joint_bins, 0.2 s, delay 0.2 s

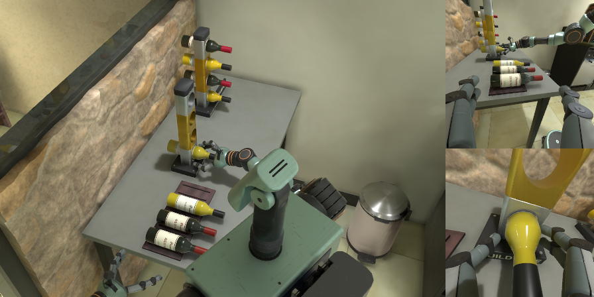R joints 25 25 53 89 -33 -7, 723 -398 65, 90 28 -35, 40 -85 35, 64, tips 0 -41 145, 12 40 147, -12 40 147. L joints -4 19 101 96 -77 10, 442 107 134, 19 -96 -19, -98 -20 1, 126, tips 0 75 145, 12 -74 147, -12 -74 147. Torso joints 690. Base. Camera -246 413 1327, 51 -50 -70, -70 -72 0

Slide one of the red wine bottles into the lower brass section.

113 137 150 127 129 142 130 128 128 128 128 128 128 128 128 128 128 128 129 128 128 128 255 128 128 128 128 128 128 128 128 128 128 128 128 128
